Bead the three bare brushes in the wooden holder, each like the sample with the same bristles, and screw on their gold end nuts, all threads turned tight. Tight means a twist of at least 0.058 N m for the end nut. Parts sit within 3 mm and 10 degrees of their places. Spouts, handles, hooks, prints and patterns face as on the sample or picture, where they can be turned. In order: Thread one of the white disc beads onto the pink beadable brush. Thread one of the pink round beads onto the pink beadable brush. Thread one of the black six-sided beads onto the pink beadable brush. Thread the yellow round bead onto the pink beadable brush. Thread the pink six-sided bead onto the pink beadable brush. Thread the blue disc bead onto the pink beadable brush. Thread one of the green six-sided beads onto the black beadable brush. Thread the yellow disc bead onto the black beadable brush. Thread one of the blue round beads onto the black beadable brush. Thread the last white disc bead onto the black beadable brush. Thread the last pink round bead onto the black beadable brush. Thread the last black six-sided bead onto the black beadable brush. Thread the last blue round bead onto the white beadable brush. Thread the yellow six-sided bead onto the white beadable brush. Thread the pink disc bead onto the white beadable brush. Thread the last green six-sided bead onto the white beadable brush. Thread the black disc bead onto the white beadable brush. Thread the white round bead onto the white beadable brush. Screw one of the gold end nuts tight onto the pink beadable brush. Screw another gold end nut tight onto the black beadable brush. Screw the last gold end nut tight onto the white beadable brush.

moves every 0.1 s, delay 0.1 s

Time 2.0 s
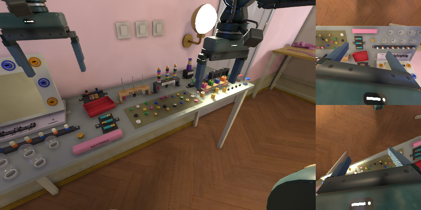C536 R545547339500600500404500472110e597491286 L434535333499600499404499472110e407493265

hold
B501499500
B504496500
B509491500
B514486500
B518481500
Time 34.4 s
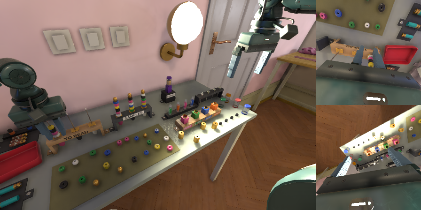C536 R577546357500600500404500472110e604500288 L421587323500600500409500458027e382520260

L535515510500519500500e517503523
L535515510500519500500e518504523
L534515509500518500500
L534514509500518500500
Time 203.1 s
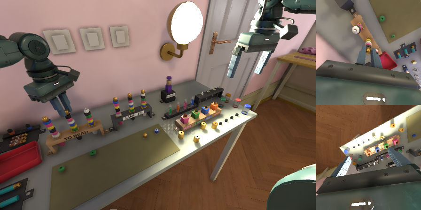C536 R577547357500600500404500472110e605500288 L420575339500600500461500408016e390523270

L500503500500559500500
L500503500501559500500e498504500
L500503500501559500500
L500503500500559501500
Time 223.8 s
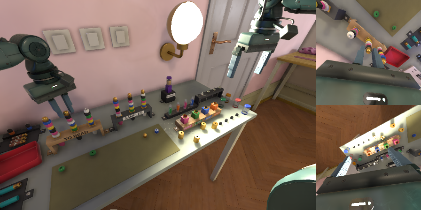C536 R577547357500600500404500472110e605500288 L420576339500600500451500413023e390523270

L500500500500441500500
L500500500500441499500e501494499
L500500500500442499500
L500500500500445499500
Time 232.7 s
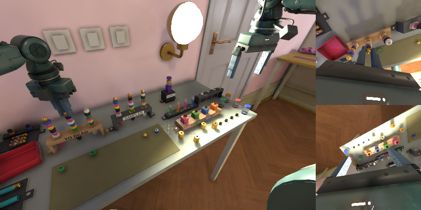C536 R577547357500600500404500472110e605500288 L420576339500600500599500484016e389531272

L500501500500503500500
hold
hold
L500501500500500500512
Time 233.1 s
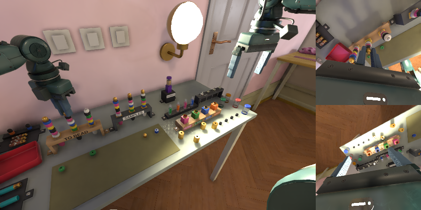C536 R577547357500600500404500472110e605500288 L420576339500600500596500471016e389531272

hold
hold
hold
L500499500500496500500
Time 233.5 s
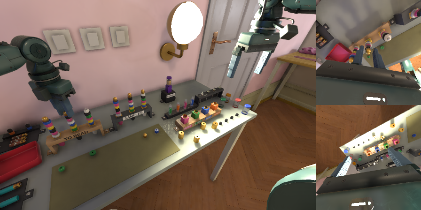C536 R577547357500600500404500472110e605500288 L420577339500600500596500471028e389531272

L500499500500478500500
L500499500500459500500
L500500500500448500500e501497501
L500500500500446499500
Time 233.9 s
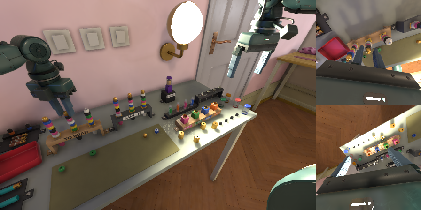C536 R577547357500600500404500472110e605500288 L420576339500600500600500501028e389531272

L500500501500446499500
L500500500500446500500e501497501
L500500500499446500500
L500500500500446500500
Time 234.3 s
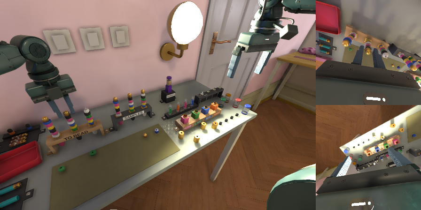C536 R577546357500600500404500472110e605500288 L420576339500600500571500570028e389530271

L500500500500445500500e500496499
L500500500500445500500
L500499500500446499500
L500501500500446499500e500497499
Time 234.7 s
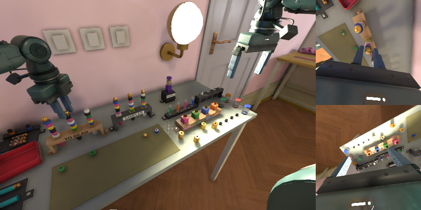C536 R577547357500600500404500472110e605500288 L420576339500600500501500600028e389529271

L500500500500445499500
L501498500499448500500
L500491500499464500500
L501484498500480500500
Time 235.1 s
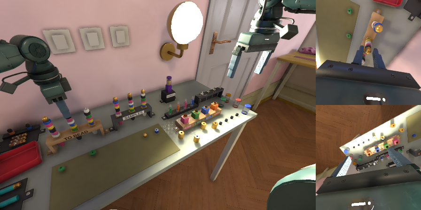C536 R577546357500600500404500472110e604500288 L420576339500600500432500573028e389527271

L506480489500486500500
L514483481500484500500e495487491
L525495480500481500500
L535510485500480500500
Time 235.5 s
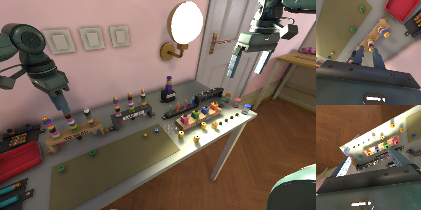C536 R577546357500600500404500472110e605500288 L423569335500600500415500552028e389524269

L541521495499480499500
L541524505500480499500
L541525510500479500500
L541526510500479500500e525505522
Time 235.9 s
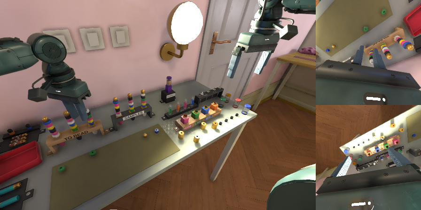C536 R577547357500600500404500472110e605500288 L438576332500600500403500526028e392525273

L541526510500479499500
L541526510500480499500
L540525510500480500500
L541525510500480500500
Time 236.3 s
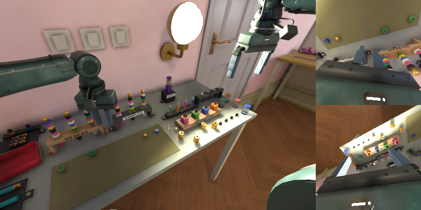C536 R577547357500600500404500472110e605500288 L455587336500600500400500496028e403528282

L541525510500480499500e533510517
L541526509500480499500
L541525509500480500500
L539523509500481500500
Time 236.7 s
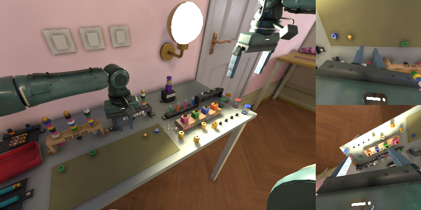C536 R577547357500600500404500472110e605500288 L472597340500600499405500468028e418533289

L532518508501488500500
L522512505501495500500
L511506503
L504502501
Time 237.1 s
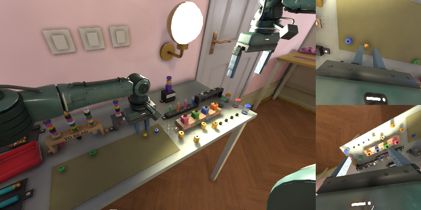C536 R577546357500600500404500472110e604500288 L486605343500600500413500451028e432538293

hold
hold
L500505500
L500510500
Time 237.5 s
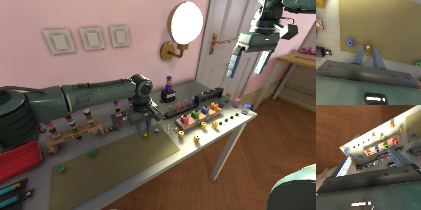C536 R577546357500600500404500472110e604500288 L487605343500600500413500451028e432538293

L500514500
L500512500
L500508499
L500503500
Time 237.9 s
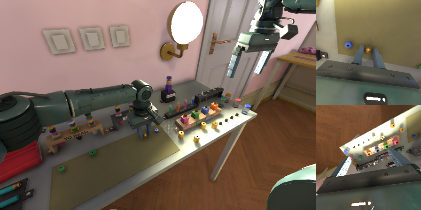C536 R577546357500600500404500472110e605500288 L487610343500600500413500451028e432541293

hold
L500500500500500500473
hold
hold
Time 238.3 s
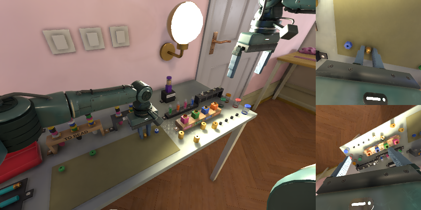C536 R577546357500600500404500472110e605500288 L487611343500600500413500451018e432542293

hold
hold
hold
Re500500501 L499491500e499492500
L498482500500499500500e497487499
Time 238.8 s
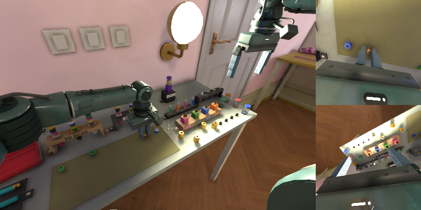C536 R577546357500600500404500472110e605500288 L487610343500600500413500451016e432542293

L494474501500493500500e494483498
L489471501500486500500
L482471501500481500500
L478475501499480499500
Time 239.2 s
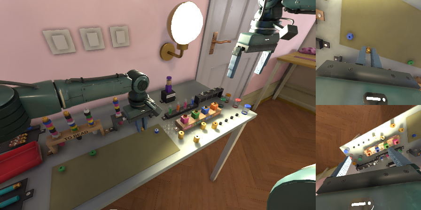C536 R577547357500600500404500472110e605500288 L483600343500600501420500440016e429535293

L474478502499480500500
L473479502500481500500
L473479501500481500500
L473479501500480500500
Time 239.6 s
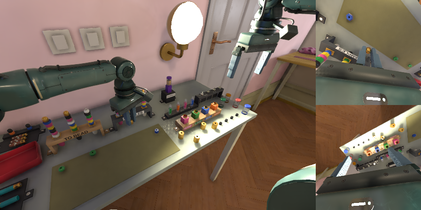C536 R577547357500600500404500472110e605500288 L473591344500600500440500420016e422530290

L473480501500480500500e485485492
L473480502500481500500
L472479502500480500500
L473479502499480500500
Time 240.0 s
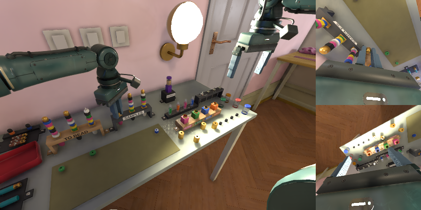C536 R577547357500600500404500472110e605500288 L461582345500600500465500406016e415525287

L473479502499480500500
L473480502500481500500
L472480501500481500500
L471481501500480500500
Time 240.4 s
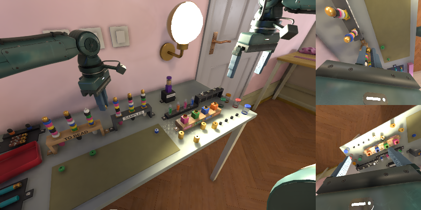C536 R577547357500600500404500472110e605500288 L450573346500600500493500400016e409521283

L469485502500480500500
L470489502500481500500e490493492
L473494502500484500500e492494493
L478497501500485500500
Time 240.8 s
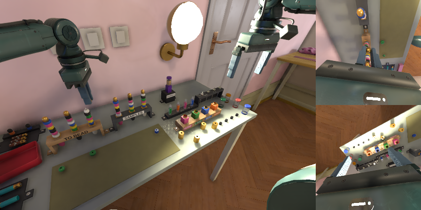C536 R577547357500600500404500472110e605500288 L438568347500600500521500402016e405518280

L488499501500479501500
L496499500500471500500
L500500500500467500500
L500501500500468500500
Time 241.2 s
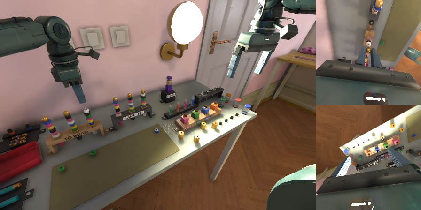C536 R577547357500600500404500472110e605500288 L433567347500600500552500415016e403517278

L500500500500479500500
hold
L500500500
hold
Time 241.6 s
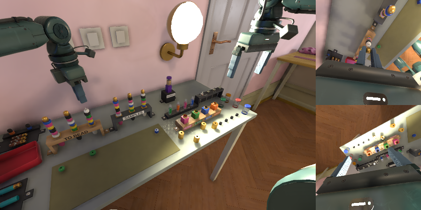C536 R577546357500600500404500472110e605500288 L433567347500600501571501430016e403517278

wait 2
L501506500
L501512500
L500515500e498503500
L500514500
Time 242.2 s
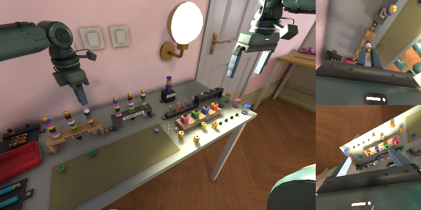C536 R577547357500600500404500472110e605500288 L434570347500600500571500430016e403518278

L500510500
L500507500
L500505500
L500504500500503500500
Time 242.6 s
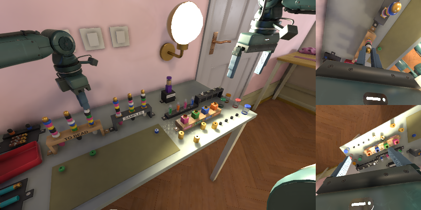C536 R577547357500600500404500472110e605500288 L434575347500600500571500430016e402519279

L500503500500523500500
L500503500500544500500
L500503500500556500500e499505501
L500503500500559501500
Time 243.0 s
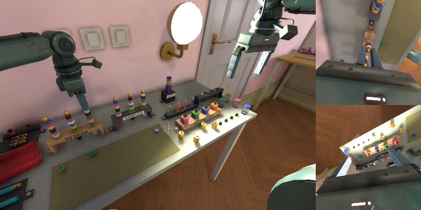C536 R577547357500600500404500472110e605500288 L434575347500600500528500404016e401521279

L500503500500559501500
L500503500500559501500
L500503500500559500500e499504501
L500503500500559500500
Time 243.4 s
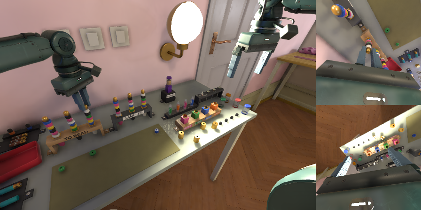C536 R577546357500600500404500472110e605500288 L434575347500600500448500415016e401523279

L500503500500559500500
L500503500500559500500e499504500
L500503501501559500500
L500503501501559500500
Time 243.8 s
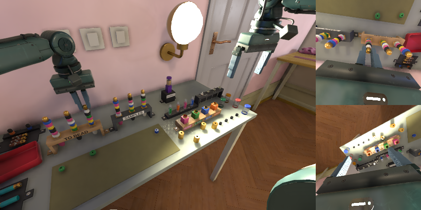C536 R577547357500600500404500472110e605500288 L434575347500600500404500471016e401524279

L500503500500559500500
L499503500500559501500e500503501
L499503500500560501500
L500503500500559501500
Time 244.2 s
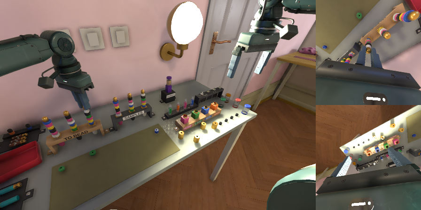C536 R577546357500600500404500472110e605500288 L433575347500600500414500552016e400526280

L500503501500559500500e500504501
L500503501500559500500
L500503501500559500500
L500503501501560501500e500504501
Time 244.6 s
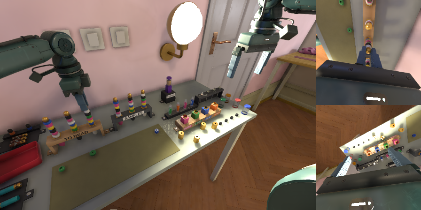C536 R577547357500600500404500472110e605500288 L433575347500600499491501600016e400528280

L500503501501560501500
L500503500501559500500
L500503500500559500500e500502501
L500503501500560500500
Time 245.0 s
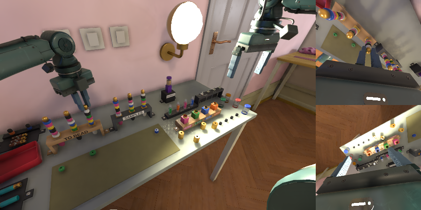C536 R577546357500600500404500472110e605500288 L433575347500600500568500573016e400529280

L500503501500559500500
L500503500500559500500e499501499
L500503500501559500500
L500503500501556500500
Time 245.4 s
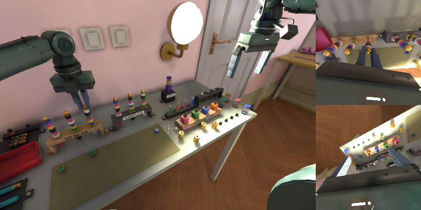C536 R577546357500600500404500472110e605500288 L433575347500600500600500499016e400529280

L500503500500536500500
L500503501500515500500
hold
hold
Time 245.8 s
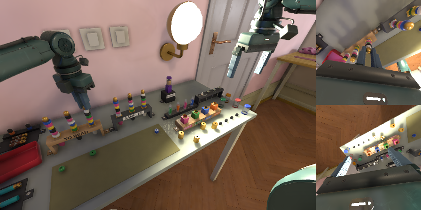C536 R577547357500600500404500472110e605500288 L433575347500600500594500467016e400530280

L500503500500500501510
L500503500500500501507
L500501500500500500500
hold
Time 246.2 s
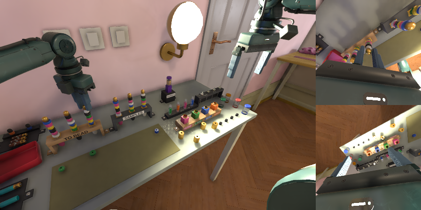C536 R577547357500600500404500472110e605500288 L433576347499600500594501467023e400530280

L500499500500496500500
L500500500500477500500
L500499500500456500500e500496499
L500499500500444500500
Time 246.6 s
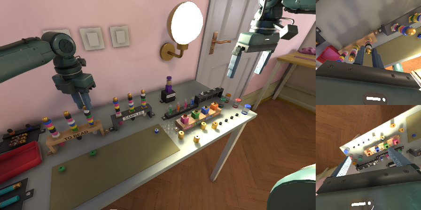C536 R577547357500600500404500472110e605500288 L433575347500600500599500488023e400530280

L500499500500442500500
L501500500500442499500e500498500
L500499500500441499500
L500499500499441500500
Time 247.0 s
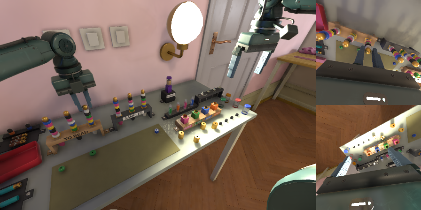C536 R577547357500600500404500472110e605500288 L434575347500600500576500565023e400529280

L500500500499442500500e501496499
L500501500500442500500
L500499500500441500500
L500500500500441499500e500497500
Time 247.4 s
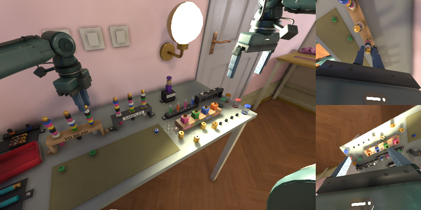C536 R577547357500600500404500472110e605500288 L433575347500600500493500600023e400528280

L500500500500441499500
L500500500500441500500
L500500500499441500500e502495500
L500500500499442499500
